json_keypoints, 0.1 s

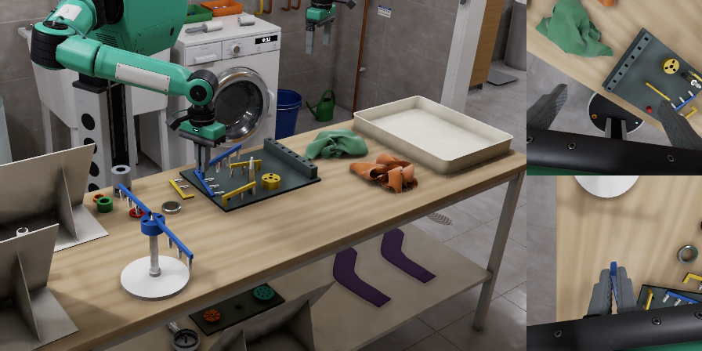R 638 -465 255, 1 0 -100, -100 7 -1, 7. L 652 148 415, 0 0 -100, 0 -100 0, 110. Base. Camera 1459 -1650 1017, -42 77 -48, 87 50 4
{"right": {"points": [637.3, -464.4, 374.6, 651.7, -465.8, 254.7, 624.9, -463.9, 254.4]}, "left": {"points": [652.7, 148.1, 535.3, 652.5, 83.2, 415.2, 652.3, 213.2, 415.4]}, "base": [0.0, 0.0, 0.000]}

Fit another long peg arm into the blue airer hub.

{"right": {"points": [633.1, -524.4, 380.1, 642.7, -527.4, 260.1, 623.2, -523.0, 260.1]}, "left": {"points": [652.8, 148.1, 535.7, 652.6, 83.3, 415.6, 652.4, 213.3, 415.8]}, "base": [-0.1, 0.0, 0.000]}
